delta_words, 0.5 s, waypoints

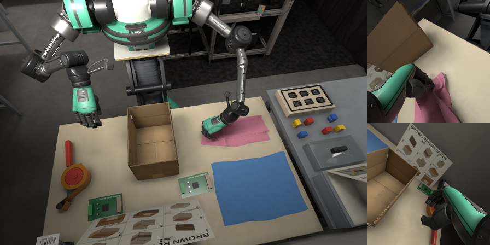R -318 656 410, -1 100 0, 16 0 -99, 34, tips 15 22 124, 21 71 125, 4 71 125, -12 71 122, -27 74 109. L 125 895 481, -2 100 0, 98 2 17, 0, tips 13 -50 122, 22 -51 126, 3 -49 125, -13 -47 121, -27 -49 109. Base. Camera 1711, 0 86 51, 100 0 0

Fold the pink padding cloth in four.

R right 1 near 1 tipaway 0t500500500i500500500m500500500r500500500l500500500 L right 4 up 2 away 2t507466480i497522489m502511494r500500500l500499501 B500500500
